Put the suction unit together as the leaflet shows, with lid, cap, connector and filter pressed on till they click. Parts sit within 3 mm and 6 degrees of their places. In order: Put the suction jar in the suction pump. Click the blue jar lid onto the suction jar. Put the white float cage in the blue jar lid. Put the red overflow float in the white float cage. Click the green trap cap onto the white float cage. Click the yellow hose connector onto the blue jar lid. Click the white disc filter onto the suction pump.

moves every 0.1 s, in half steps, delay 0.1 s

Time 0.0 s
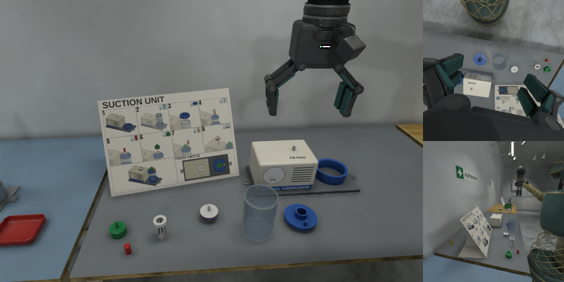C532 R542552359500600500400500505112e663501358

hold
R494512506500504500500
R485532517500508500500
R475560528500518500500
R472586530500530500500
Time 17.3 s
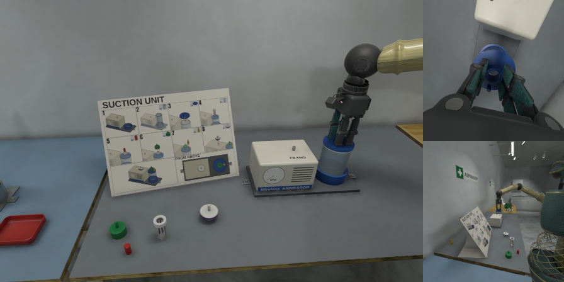C532 R597606426500600500493500600031e696522362

R500532500
R500518500
R500508500
R500502500500500500517
R500500500
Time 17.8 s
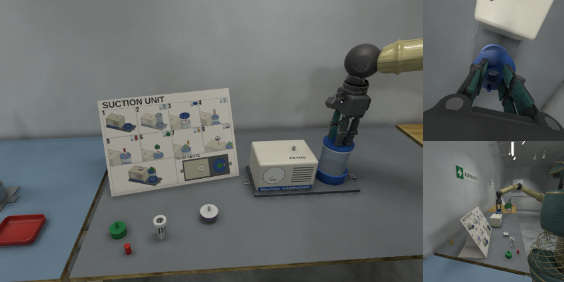C532 R597606426500600500493500600031e696522362

hold
hold
R499496498
R499478498
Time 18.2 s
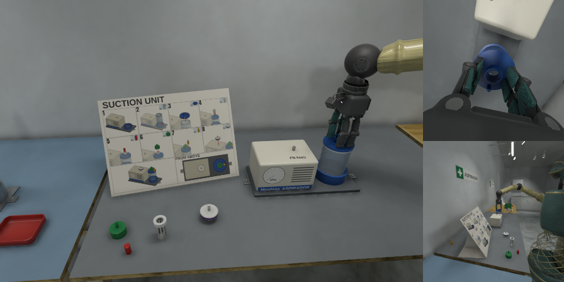C532 R597606426500600500493500600048e696521362

R500456500
R500446500
R498452501
R498474501
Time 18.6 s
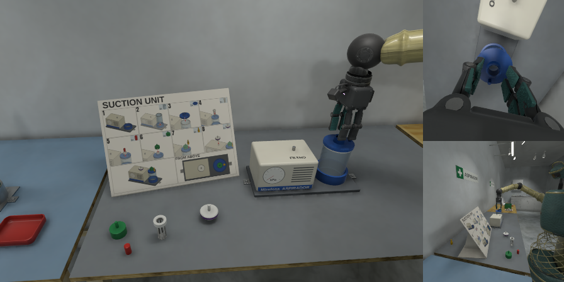C532 R598598426500600500493500600048e697518360

hold
R500500500
hold
hold
B500500506
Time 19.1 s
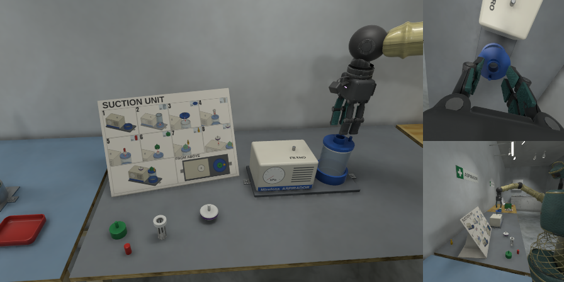C532 R597595426500600500493500600048e696517359

B500500517
R497500499 B500500530
R494500499 B500500541
R494500499 B500500551
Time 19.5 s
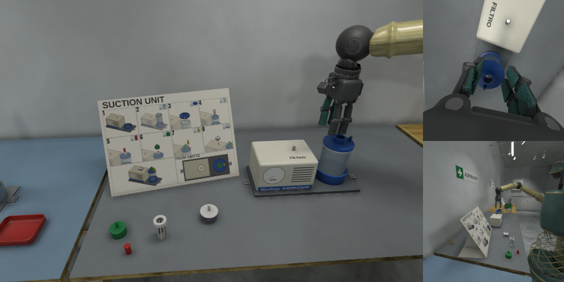C532 R586595426500600500487500599048e691517364

B500500560
R497500499 B500500567
R497500499 B500500573
R497500499 B500500576
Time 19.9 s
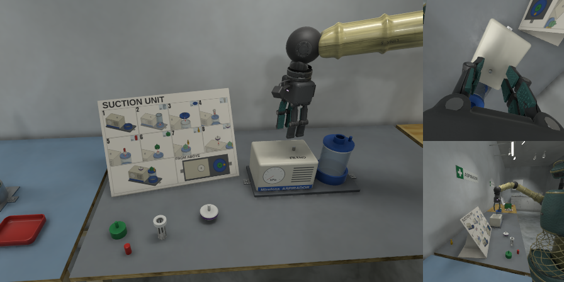C532 R556595422500600500471500596048e667517378

B500500578
B500500578
B500500576
B500500571
